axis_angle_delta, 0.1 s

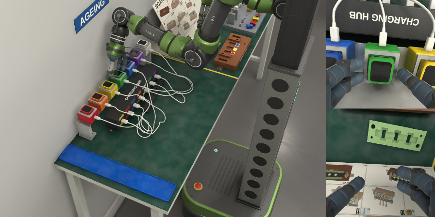R 336 -289 157, 8 1 -100, -15 99 0, 46, tips 0 -32 146, 12 31 147, -12 31 147. L 525 222 145, 5 1 -100, -1 100 1, 46, tips 0 32 146, 12 -31 147, -12 -30 147. Base. Camera -214 1330 1292, 30 -63 -72, -90 -43 0

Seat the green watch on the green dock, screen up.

right position: 0.0 0.0 0.0; gripper: 4.6; thumb: 0.0 0.0 0.0; index: 0.0 0.0 0.0; middle: 0.0 -0.1 0.0
left position: -1.9 1.0 2.3; gripper: 3.4; thumb: 0.0 -0.8 0.0; index: 0.0 0.8 0.0; middle: 0.0 0.7 0.0
base: 0.0 0.0 0.0
